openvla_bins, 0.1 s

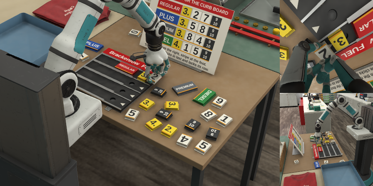R 68 -79 2043, 4 75 66, 60 -55 59, 49, tips 0 -40 149, -20 7 93, 18 23 147, -17 23 147, 13 4 121. Base. Camera 1280, 0 -78 -63

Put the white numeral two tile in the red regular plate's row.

129 130 130 128 128 128 56 128 128 128 128 128 128 128 128 128 128 128 128 128 128 128 128 128 128
